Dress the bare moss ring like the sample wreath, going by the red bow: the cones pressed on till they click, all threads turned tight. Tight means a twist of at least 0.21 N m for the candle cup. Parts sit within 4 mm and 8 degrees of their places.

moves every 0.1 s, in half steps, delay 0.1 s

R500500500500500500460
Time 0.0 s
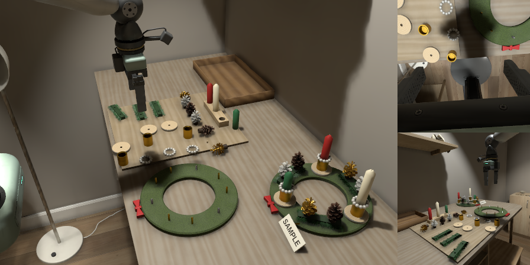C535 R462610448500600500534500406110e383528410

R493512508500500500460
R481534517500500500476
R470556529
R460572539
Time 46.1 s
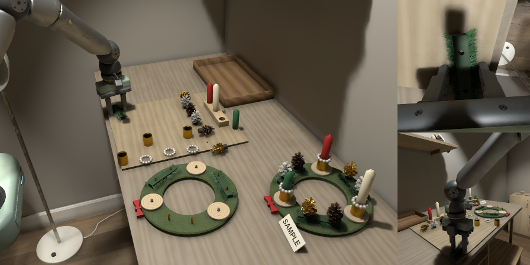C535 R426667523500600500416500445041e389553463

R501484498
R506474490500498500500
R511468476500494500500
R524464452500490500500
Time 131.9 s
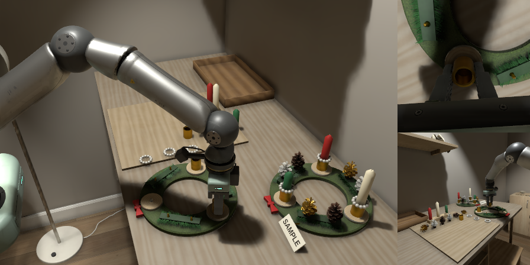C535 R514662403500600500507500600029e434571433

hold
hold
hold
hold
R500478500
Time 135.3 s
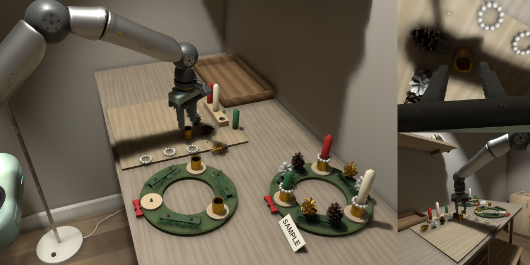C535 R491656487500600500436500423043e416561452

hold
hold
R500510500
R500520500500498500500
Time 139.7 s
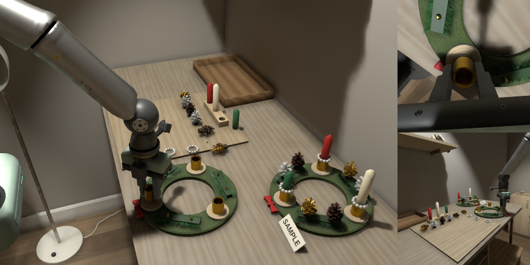C535 R471659411500600500593500462029e407537404

R498514499
hold
hold
R502502501500546500506
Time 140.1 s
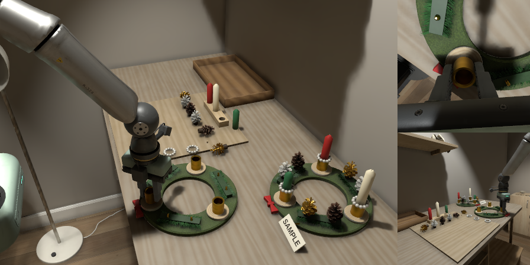C535 R471661411500600500593500462029e408537404

R502502501500594500500
R502502501500610500500e496502537
R502502501500612500500
R502502501500614500500
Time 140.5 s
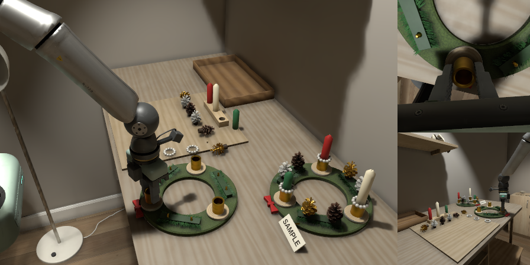C535 R471661411500600500558500419029e407538409

R501502498500614500500
R501502498498612499500
R501502498498612499500
R501502498500614500500
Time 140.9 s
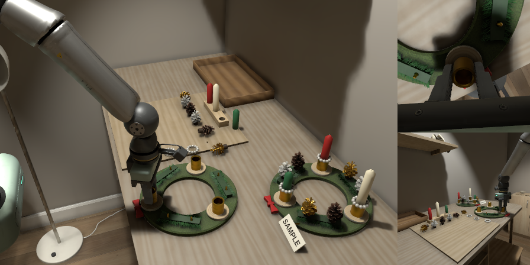C535 R471661411500600500477500403029e407538416

R501502498500614500500
R501502498500612500500
R501502498500612500500
R501502498500614500500
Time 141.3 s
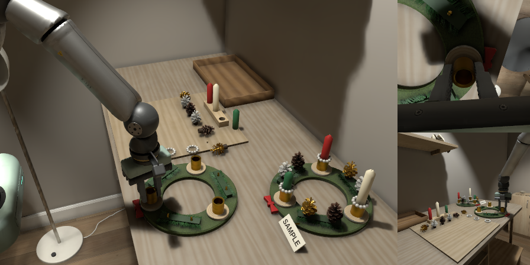C535 R471661411500600500416500445029e406540423

R501502498499614502500
R499502497499612502500
R499502497500612500500
R498502499500614500500e500520550
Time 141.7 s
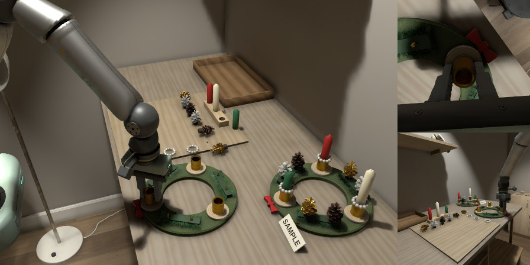C535 R471661411500600500407500537029e406542431

R498502499499614502500
R498502499499612502500
R498502499499612502500
R498502499499612502500
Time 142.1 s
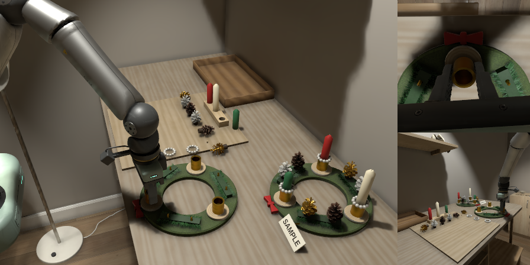C535 R471661411500600501468500595029e406547441

R500502500500604500500
R500502500500564500500
R500502500500522500500
hold
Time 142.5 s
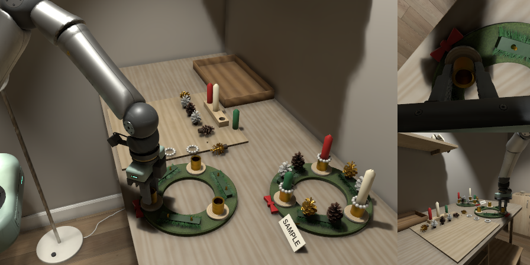C535 R471661411500600500535500594029e406552449

hold
R500502500500500500510
R500502500500500500508
hold
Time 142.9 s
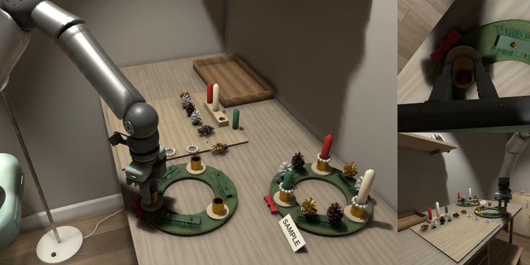C535 R471661411500600500539500592035e406552450

hold
R500500500500492500500
R499500502500452500500
R500500500500412500500
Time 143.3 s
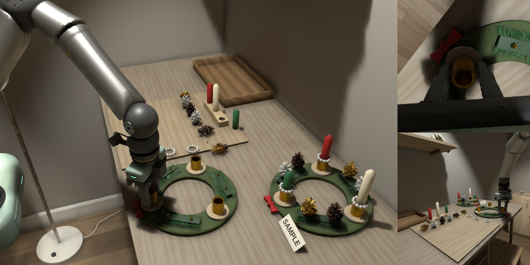C535 R471661411500600500537500593037e406552449

R499500497500394500500
R500500500500392500500
R499500502500392500500
R500500500500392500500
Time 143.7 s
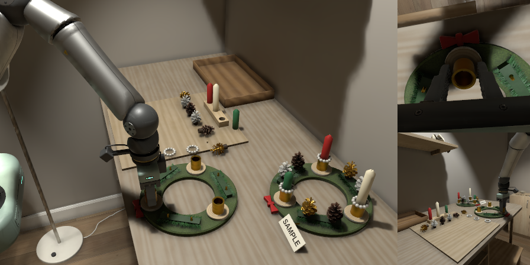C535 R471661411500600500464500593037e406546440

R500500500500392500500
R500498500500392500500
R500498500500392500500
R500500500500392500500
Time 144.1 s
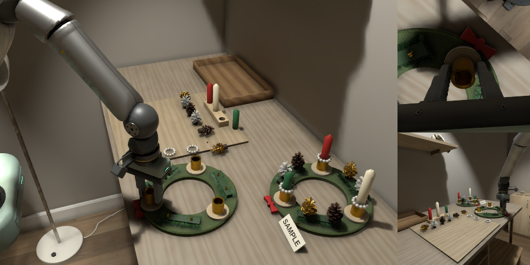C535 R471661411500600500407500535037e406542431

R500500500500392500500
R500500500499392502500
R500500500500392500500
R500500500500392500500
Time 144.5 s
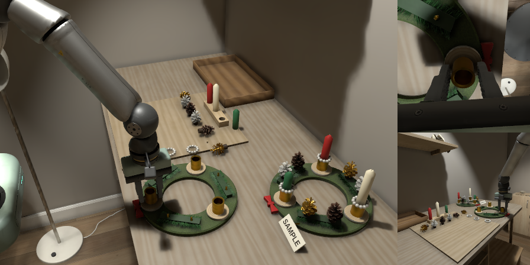C535 R471661411500600499411500454037e407540423

R501500498500392500500
R500500500500392500500
R500500500500392500500
R500500500500392500500
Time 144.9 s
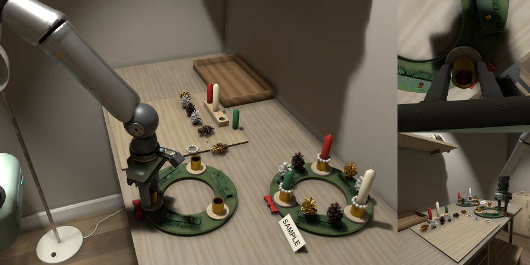C535 R471661411500600500474500403037e407538416

R500500500500392500500
R500500500499392502500
R500500500499392502500
R500500500500392500500
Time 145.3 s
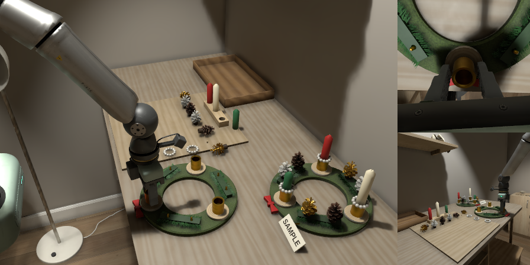C535 R471661411500600500554500416037e407538409

R500500500500392500500
R500500500500392500500
R500500500502392501500
R500500500502392501500e502502476
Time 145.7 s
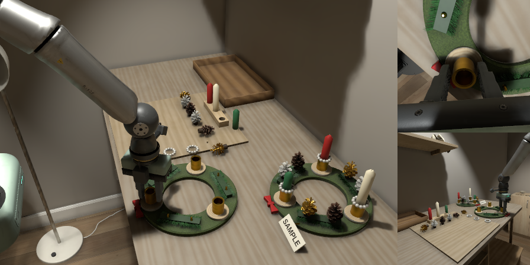C535 R471661411500600500599500484037e408538403

R500500500500392500500
R499500502500390500500
R500500500500392500500
R500502500500392500500
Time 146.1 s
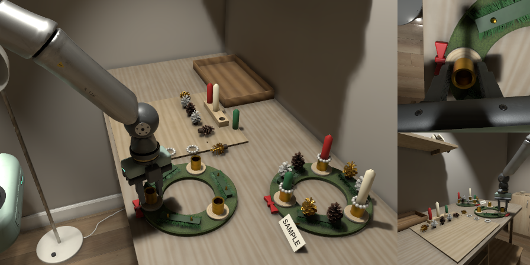C535 R471661411500600500578500563037e409538397

R500502500500392500500
R501500498500396500500
R500500500502418501500
R500500500502446501500e504508468
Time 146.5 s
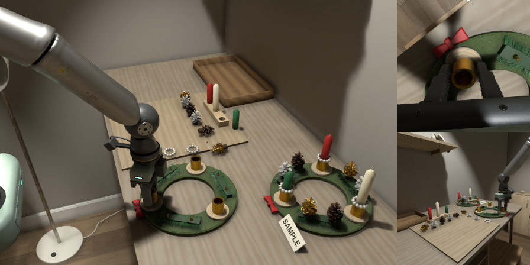C535 R471661411500600500507500600037e409540390

R500500500500474500500
hold
hold
R500500500500500500496
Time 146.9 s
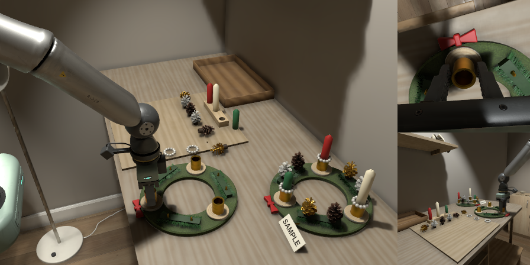C535 R471661411499600500482500598037e410541386

hold
R500500500500500500496
hold
R500500500500500500496
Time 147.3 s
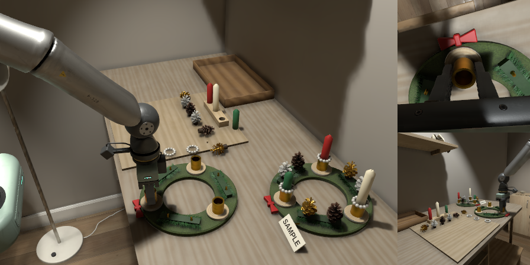C535 R471661411499600500481500598030e410541386

hold
R500500500500508500500
R500500500500546500500
R500500500500584500500
R500500500500602500500
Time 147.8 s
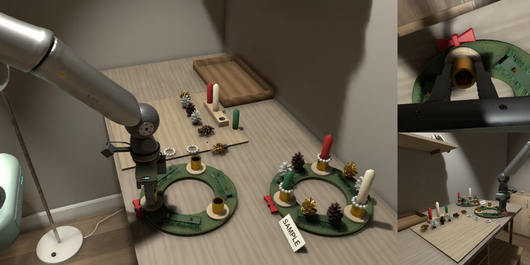C535 R471661411499600500489500599029e410540387

R500500500500604500500
R500500500500604500500
R500500500500604500500
R500500500500606500500
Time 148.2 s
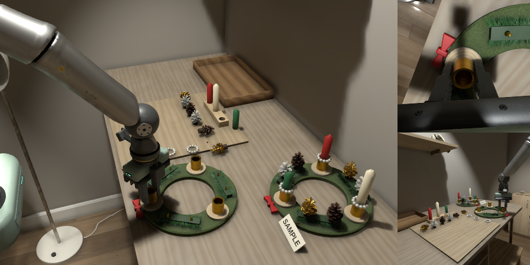C535 R471661411500600500569500573029e409539394

R500500500500606500500
R500500500498604499500
R500500500498604499500
R500500500500604500500
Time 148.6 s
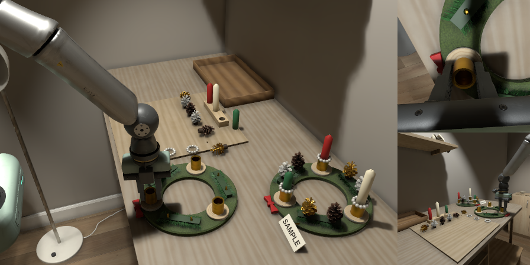C535 R471661411500600500600500501029e408538400

R500500500500604500500
R500500500500606500500
R500500500500606500500
R498500499500604500500
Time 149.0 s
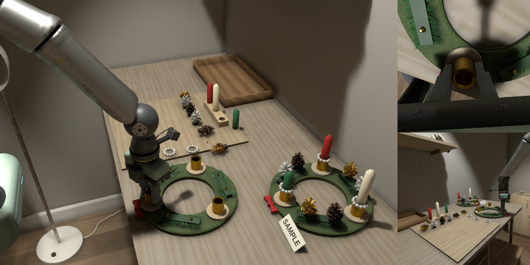C535 R471661411500600500569500428029e408538406

R498500499500604500500
R498500499500604500500
R498498499500604500500
R498498499500604500500
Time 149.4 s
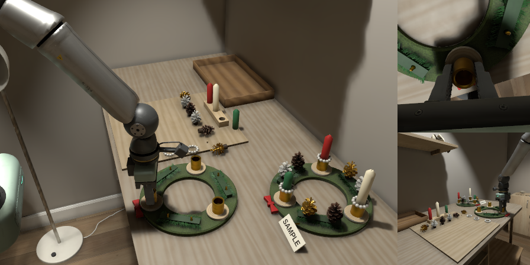C535 R471661411500600500496500400029e407538412

R500498500500604500500
R500498500500606500500
R500498500500606500500
R500498500500604500500
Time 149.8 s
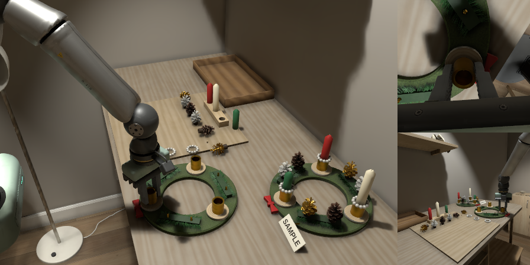C535 R471661411500600500432500426029e407539419

R500498500500604500500
R500498500500604500500
R500498500500604500500
R500498500500604500500
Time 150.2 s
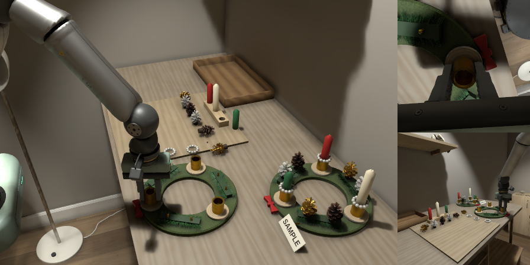C535 R471661411500600500400500508029e407541426

R500498500500606500500
R500498500500606500500
R500498500500604500500
R500498500500604500500
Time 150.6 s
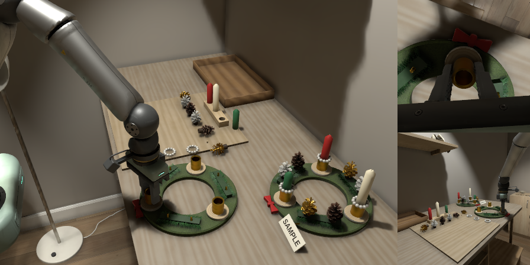C535 R471662411500600500437500578029e406543434

R500498500500604500500
R500498500500604500500
R500498500500598500500e499530552
R500498500500560500500
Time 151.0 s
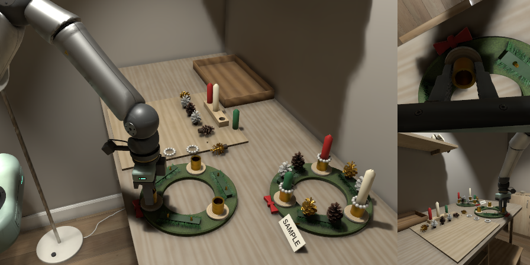C535 R471662411500600500512500599029e406548443

R500498500500520500500
hold
hold
hold
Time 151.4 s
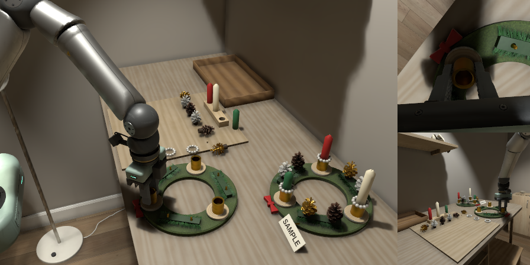C535 R471662411500600500539500592029e406551448

hold
R500498500500500500510
R500498500500500500508
hold
R500500500
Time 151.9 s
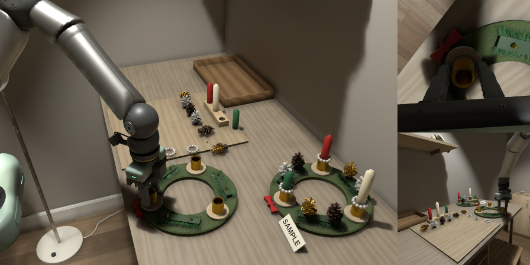C535 R471661411500600500539500592037e406551448

R500500500500474500500
R500500500500430500500
R498500499500402500500
R500500500500392500500
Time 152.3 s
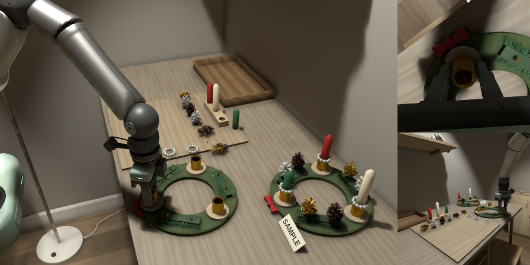C535 R471661411500600500504500600037e406549445

R500500500500392500500
R500500500500392500500
R500500500500392500500
R500500500500392500500
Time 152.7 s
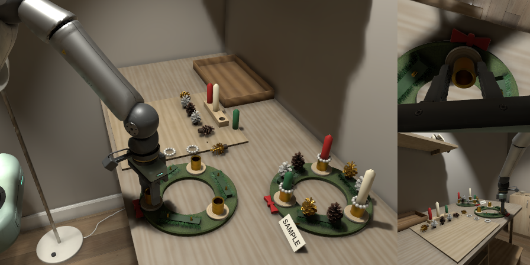C535 R471661411500600500429500570037e406544435

R500500500500392500500
R500500500500392500500
R500498500502392501500
R500500500501392503500
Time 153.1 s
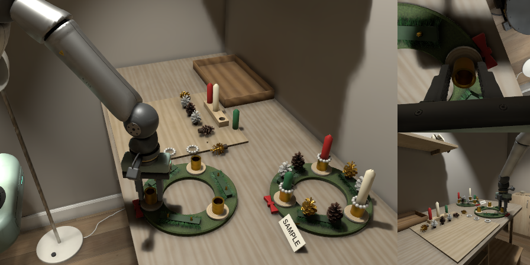C535 R471661411500600500400500505037e406541427

R500500500500392500500
R500500500500390500500
R498500499500392500500
R500500500500392500500
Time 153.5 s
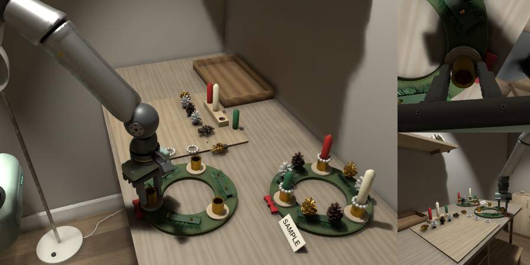C535 R471661411500600500437500422037e407539419

R500500500500392500500
R500500500500392500500
R500500500500392500500
R500500500500392500500
